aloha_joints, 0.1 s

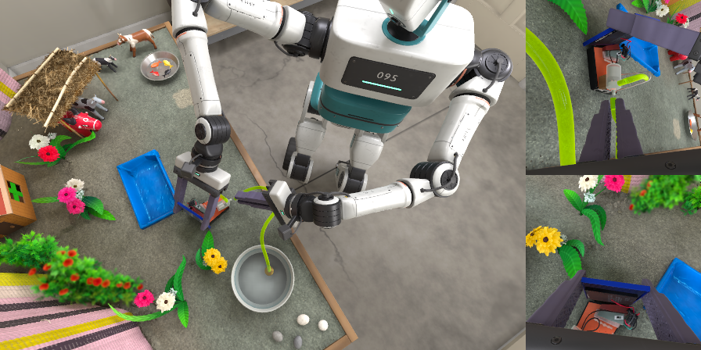R joints -34 129 21 107 -104 41 71, 585 -394 80, 62 -15 -77, -25 -97 -2, 79. L joints 73 -8 -70 56 -80 53 30, 492 -285 57, -7 -83 -55, -30 -51 81, 8. Torso joints 222. Camera 693 -171 782, -36 -10 -93, -27 96 1
[1.277, -0.143, -1.223, 0.984, -1.394, 0.929, 0.521, 0.06, -0.595, 2.252, 0.369, 1.875, -1.823, 0.720, 1.244, 0.62, 0.222]

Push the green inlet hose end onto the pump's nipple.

[1.334, -0.130, -1.326, 0.975, -1.268, 0.874, 0.497, 0.00, -0.596, 2.251, 0.368, 1.877, -1.833, 0.719, 1.250, 0.47, 0.222]
